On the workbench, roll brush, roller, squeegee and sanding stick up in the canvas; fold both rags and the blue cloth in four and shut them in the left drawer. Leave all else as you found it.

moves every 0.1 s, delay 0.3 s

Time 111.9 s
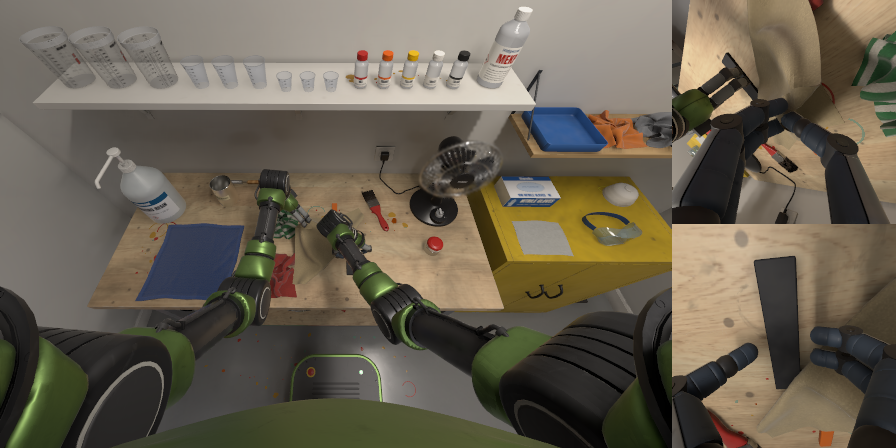C558 R516729356499600500400499499046t500468630i512531630m488531630e538648282 L473702377547587482440546566000t500504645i512495646m488495646e451647289 E500558

R501510497
R500511497
R500512497
R500511497
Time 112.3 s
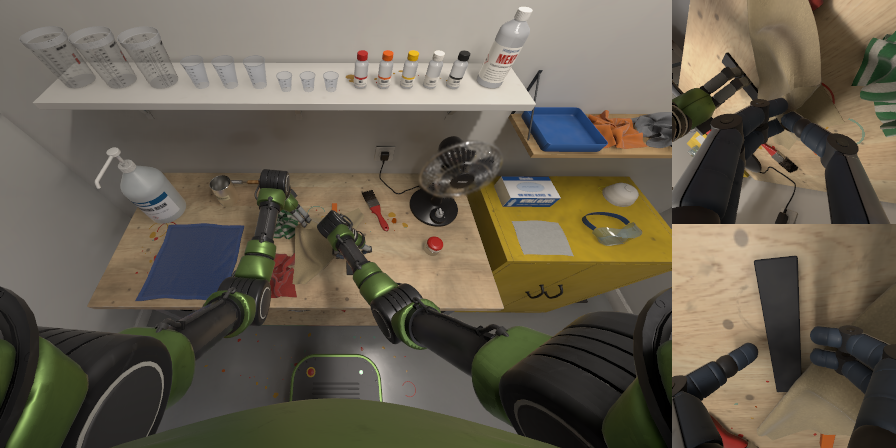C558 R517730356500600500400500499046t500468630i512531630m488531630e538648282 L473702377547587482440546566000t500504645i512495646m488495646e451647289 E500558

hold
R500503498
hold
hold
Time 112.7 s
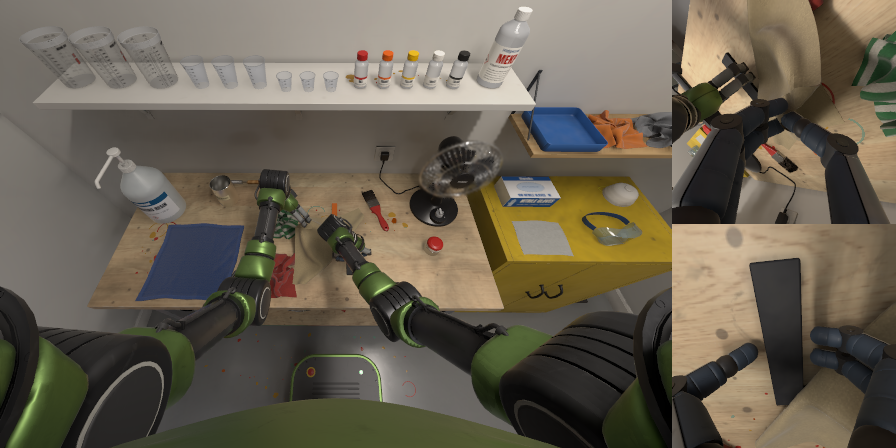C558 R517735355500600500400500499046t500468630i512531630m488531630e537647283 L473702377547587482440546566000t500504645i512495646m488495646e451647289 E500558

hold
R501500499
R501501499
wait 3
Rt500505500i500495500m500495500
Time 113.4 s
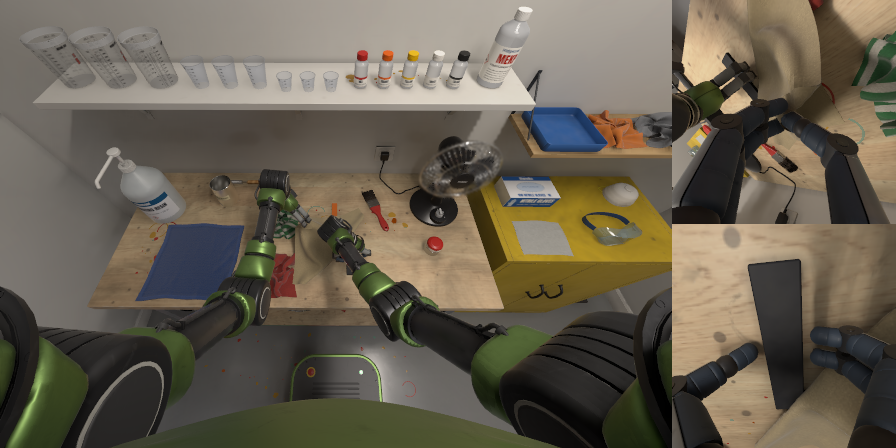C558 R517736355500600500400500499046t500468629i512531630m488531630e537647284 L473702377547587482440546566000t500504645i512495646m488495646e451647289 E500558

hold
Rt500505500i500495500m500495500
R500500499t500505500i500495500m500495500
Rt500505500i500495500m500495500
Rt500505500i500495500m500495500
Rt500501500i500499500m500499500
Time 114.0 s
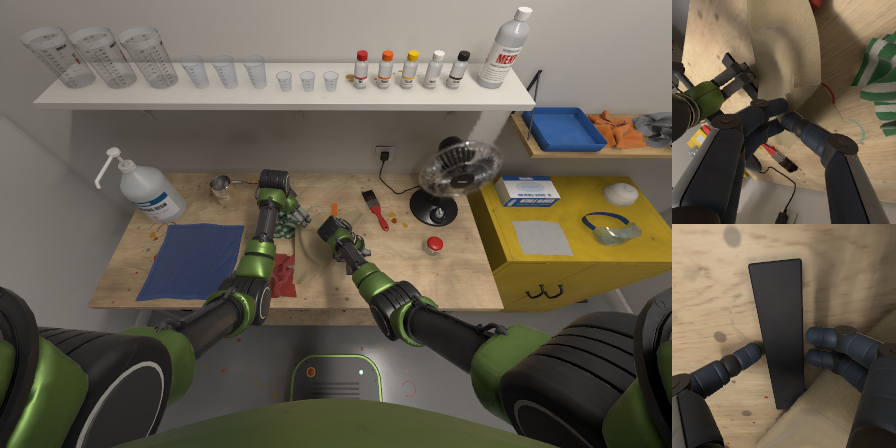C558 R517736355500600500400500499037t500472629i512527630m488527630e537647284 L473702377547587482440546566000t500504645i512495646m488495646e451647289 E500558

Rt500503499i500499499m500499499
Rt500503498i500498499m500498499
Rt500504498i500497499m500497499
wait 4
R500496499
R501492498
R502488497
R503487494
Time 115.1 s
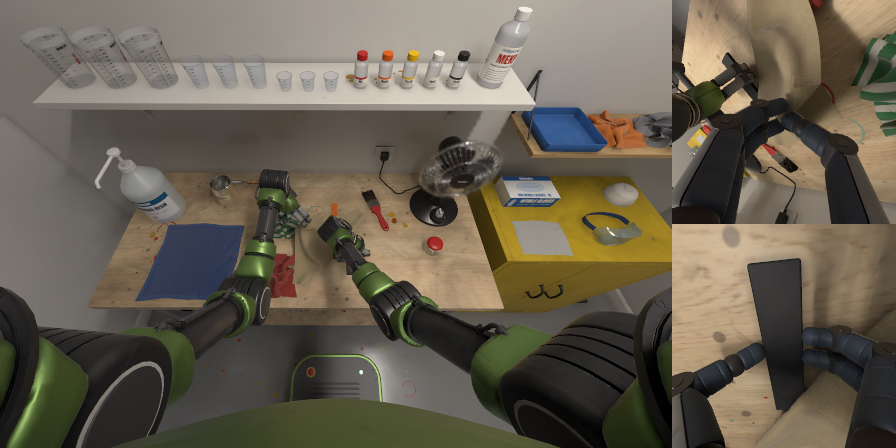C558 R517736355500600500400500499032t500475629i512524631m488524631e537647284 L473702377547587482440546566000t500504645i512495646m488495646e451647289 E500558

R504487490
R505488487
R507487484
R508487483
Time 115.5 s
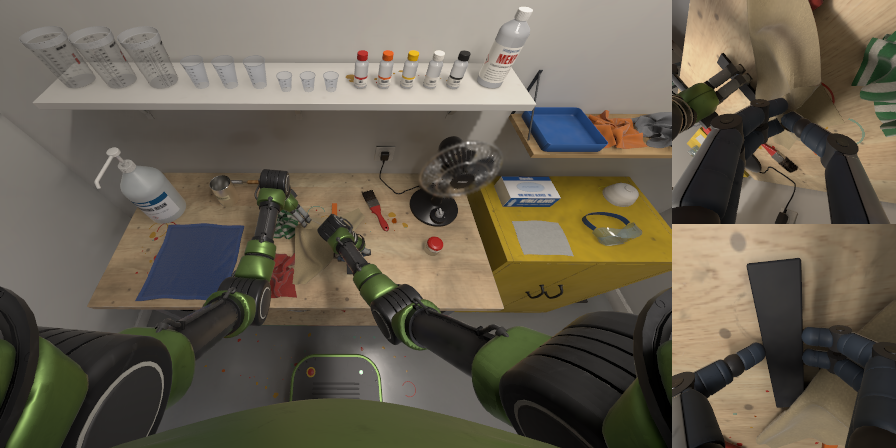C558 R517733354499600500400499499032t500475629i512524631m488524631e538648281 L473702377547587482440546566000t500504645i512495646m488495646e451647288 E500558

R506490487
hold
hold
hold
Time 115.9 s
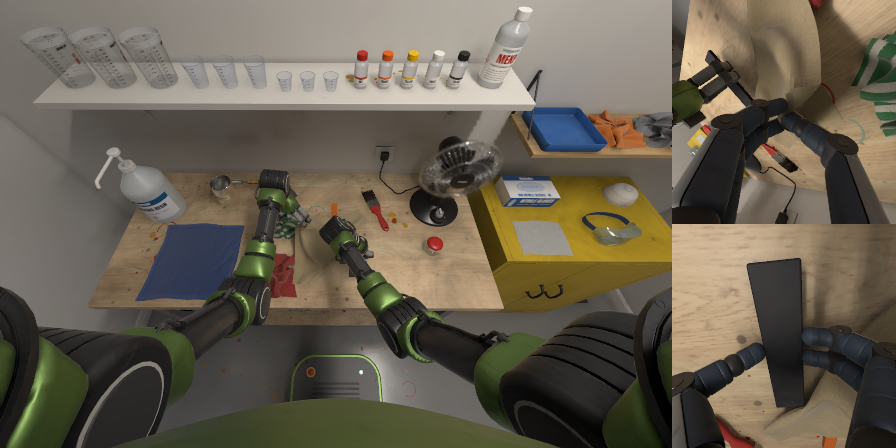C558 R519728349499600500400499499032t500475629i512524631m488524631e541651275 L473702377547587482440546566000t500504645i512495646m488495646e451647289 E500558

hold
hold
hold
hold
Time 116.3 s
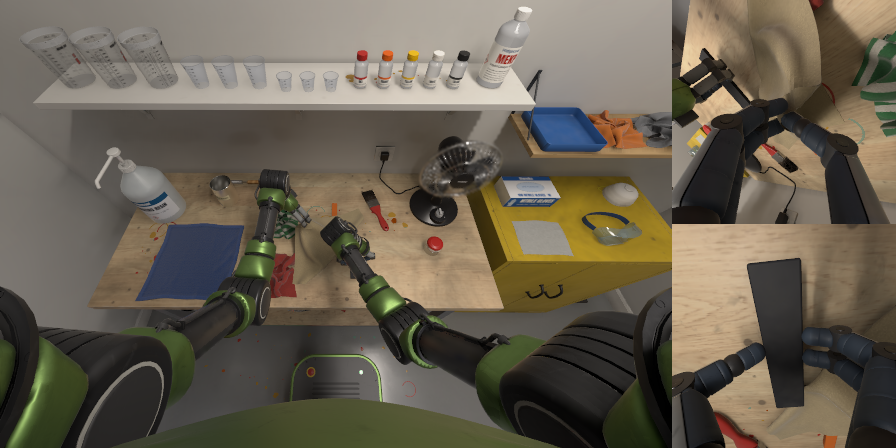C558 R520727348499600500400499499032t500475629i512524631m488524631e542652273 L473702377547587482440546566000t500504645i512495646m488495646e451647289 E500558

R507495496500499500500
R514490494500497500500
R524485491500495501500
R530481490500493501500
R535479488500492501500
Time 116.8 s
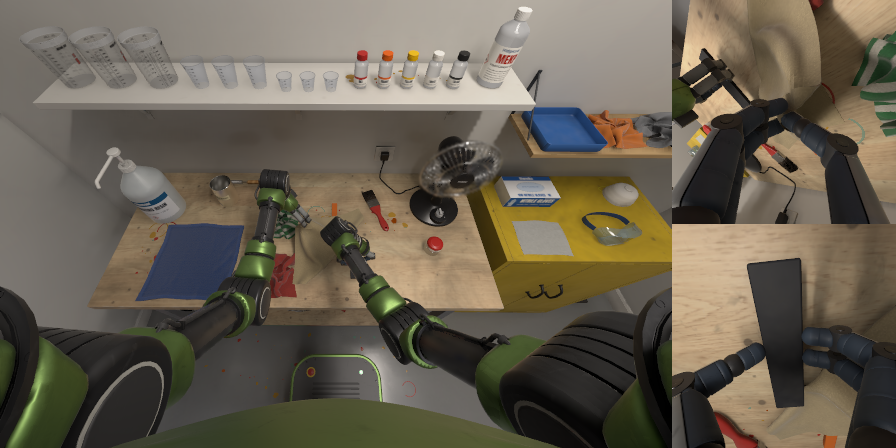C558 R520727348500600500400500499032t500475629i512524631m488524631e542652273 L473702377547587482440546566000t500504645i512495646m488495646e451647289 E500558

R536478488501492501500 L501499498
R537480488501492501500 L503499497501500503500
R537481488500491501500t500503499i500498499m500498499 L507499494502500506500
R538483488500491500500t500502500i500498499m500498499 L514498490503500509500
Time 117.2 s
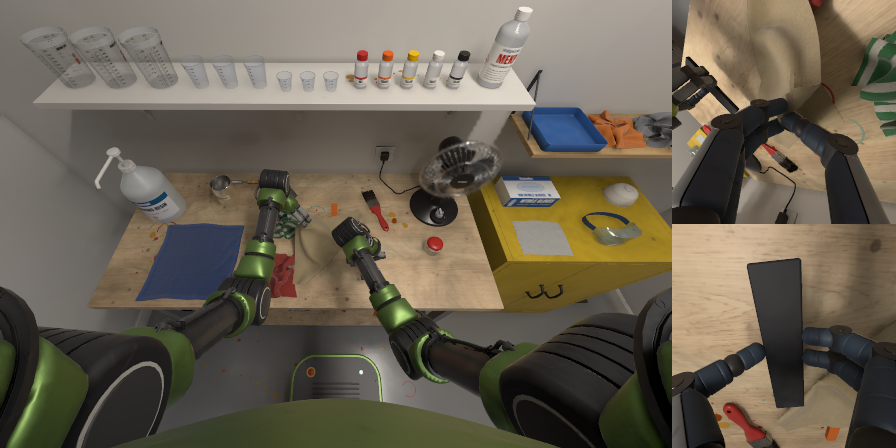C558 R529721345498600499400498491032t500475629i512524631m488524631e548655265 L473702377547587482440546566000t500504645i512495646m488495646e451647289 E500558

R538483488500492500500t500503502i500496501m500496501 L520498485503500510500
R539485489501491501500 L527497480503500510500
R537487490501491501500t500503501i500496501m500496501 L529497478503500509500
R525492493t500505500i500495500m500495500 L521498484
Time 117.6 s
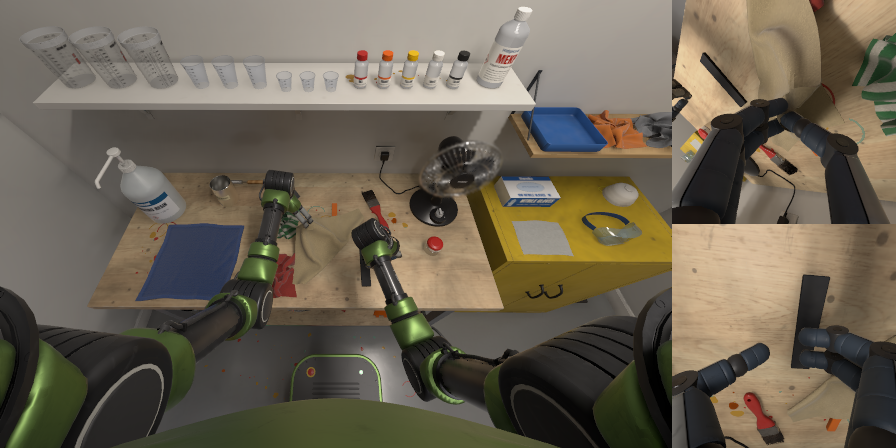C558 R542714341497600500402497481025t500479628i512521630m488521630e554657256 L475702375542589484438541567000t500504645i512495646m488495646e452648287 E500558

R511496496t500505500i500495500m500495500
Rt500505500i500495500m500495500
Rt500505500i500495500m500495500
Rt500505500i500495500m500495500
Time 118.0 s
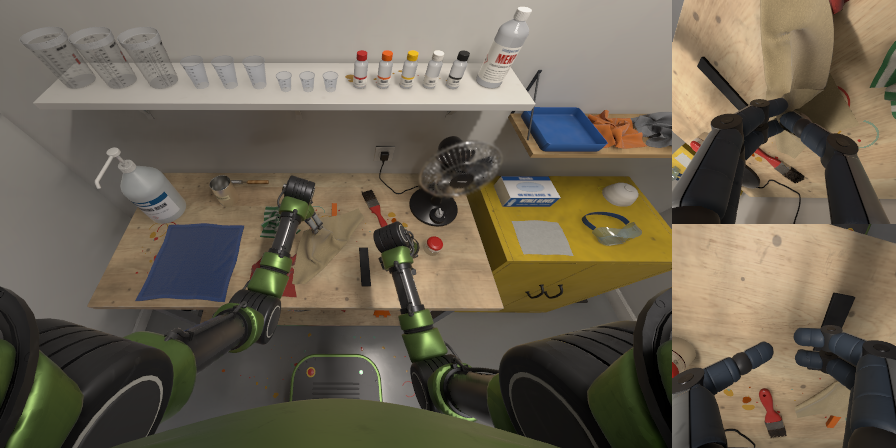C558 R554710338495600500404496471016t500483629i512516631m488516631e556658248 L483701369532594487434532568000t500504645i512495646m488495646e456650281 E500558

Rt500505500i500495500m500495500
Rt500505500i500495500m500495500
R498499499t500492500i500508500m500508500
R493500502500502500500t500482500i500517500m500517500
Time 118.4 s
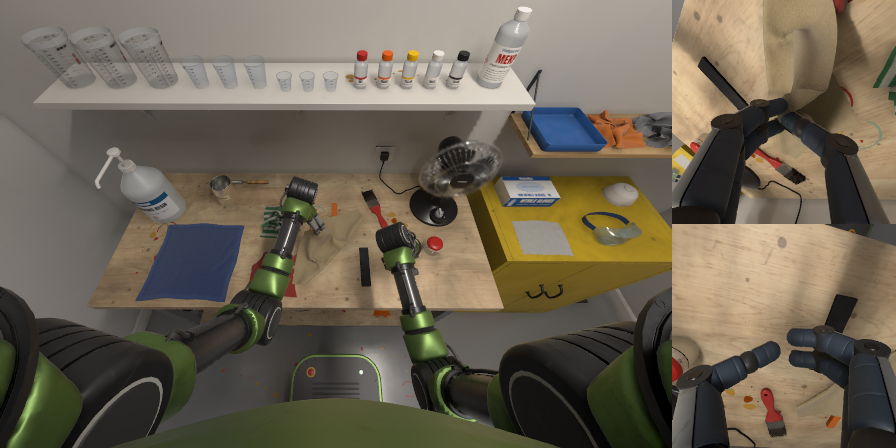C558 R555710338496600500404496471004t500489629i512510631m488510631e557658248 L484701369531594487434532568000t500504645i512495646m488495646e457650281 E500558

R485503506500504500500t500478500i500520500m500520500
R477506510500506499500t500484500i500517500m500517500
R471508512500508499500t500491500
R470511512500509499500
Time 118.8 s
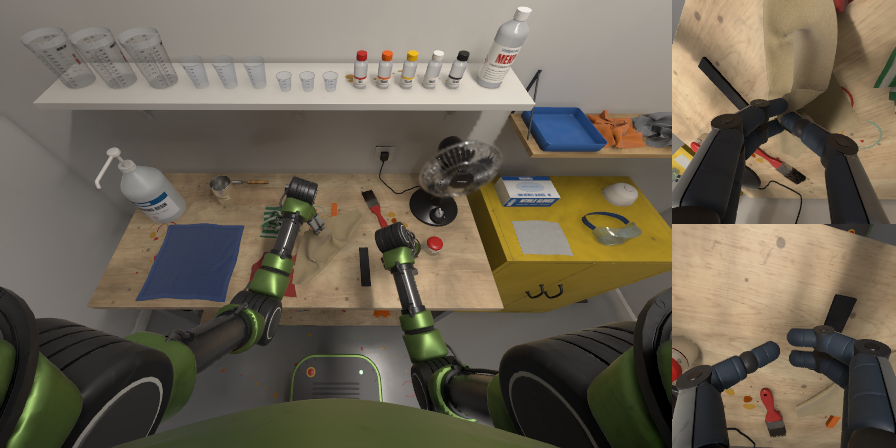C558 R554710339496600500404496471013t500484629i512515631m488515631e556658249 L484701369531594487434532568000t500504645i512495646m488495646e456650281 E500558

R470513511500510499500
R472517510500510498500 L500499498
R473519508500510498500
R475523506500511498500
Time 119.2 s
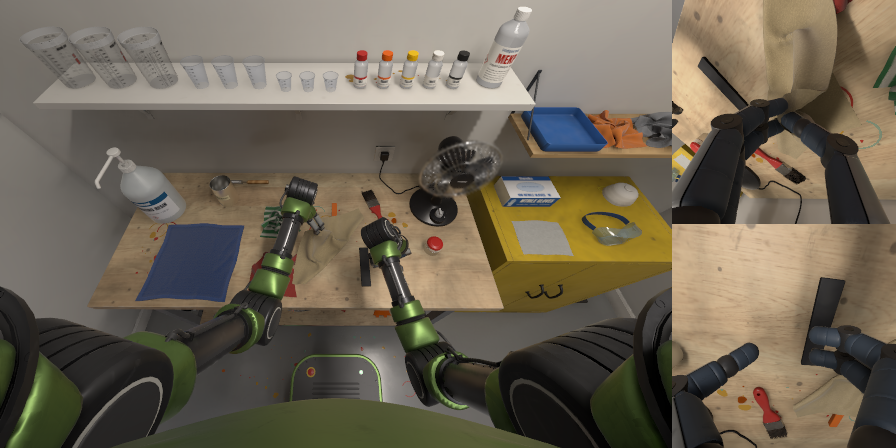C558 R546713342497600500402497480045t500468630i512531631m488531631e554657255 L484701369531594487434532568000t500504645i512495646m488495646e457650281 E500558

R477525504500510499500
R480528502500507500500
R485529500500504500500
R490527499
